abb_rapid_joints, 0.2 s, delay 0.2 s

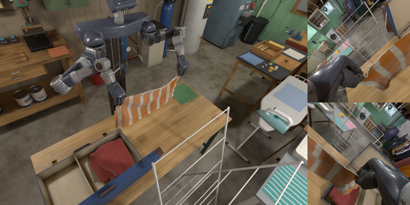R joints 67 76 -61 119 68 -92 34, 442 -244 503, -1 0 -100, 99 15 -1, 0, tips 12 41 124, 22 49 125, 1 51 126, -13 47 122, -28 49 109. L joints 76 93 -73 120 78 -74 39, 438 253 505, 1 0 -100, -99 13 -1, 0, tips 15 -39 124, 22 -52 126, 5 -49 126, -13 -47 122, -27 -49 109. Torso joints 797. Base. Camera 1055 -545 1235, -50 46 -73, 61 79 9
T_ROB_R: MoveAbsJ [66.6,75.7,-61.4,119.2,67.8,-91.9,33.6], vmax, fine, tool0;
T_ROB_R: g_MoveTo 0.0;
T_ROB_R: Set_thumb [11.6,40.7,124.3];
T_ROB_R: Set_index [22.3,48.9,125.3];
T_ROB_R: Set_middle [1.3,50.6,125.8];
T_ROB_R: Set_ring [-12.8,47.3,121.9];
T_ROB_R: Set_little [-27.7,48.9,109.5];
T_ROB_L: MoveAbsJ [76.1,92.6,-72.6,120.2,77.9,-74.0,39.0], vmax, fine, tool0;
T_ROB_L: g_MoveTo 0.0;
T_ROB_L: Set_thumb [15.4,-38.7,124.4];
T_ROB_L: Set_index [21.8,-52.5,126.3];
T_ROB_L: Set_middle [5.2,-48.9,126.4];
T_ROB_L: Set_ring [-12.9,-47.3,121.6];
T_ROB_L: Set_little [-27.2,-49.3,109.3];
Set_torso [797.1];
Set_base [0.0,0.0,0.0];

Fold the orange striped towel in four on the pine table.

T_ROB_R: MoveAbsJ [66.2,76.2,-61.1,120.3,67.9,-92.6,35.1], vmax, fine, tool0;
T_ROB_R: Set_thumb [20.7,79.1,102.4];
T_ROB_R: Set_index [17.6,25.9,113.9];
T_ROB_R: Set_middle [5.4,37.6,118.9];
T_ROB_R: Set_ring [-12.8,47.2,121.9];
T_ROB_R: Set_little [-28.0,49.6,109.4];
T_ROB_L: MoveAbsJ [77.9,92.1,-72.1,120.9,78.5,-73.8,37.8], vmax, fine, tool0;
T_ROB_L: Set_thumb [20.6,-76.9,102.4];
T_ROB_L: Set_index [19.2,-29.5,114.3];
T_ROB_L: Set_middle [4.9,-35.5,118.6];
T_ROB_L: Set_ring [-12.9,-48.0,121.6];
T_ROB_L: Set_little [-27.1,-50.1,109.3];
Set_base [-13.6,19.8,0.1];
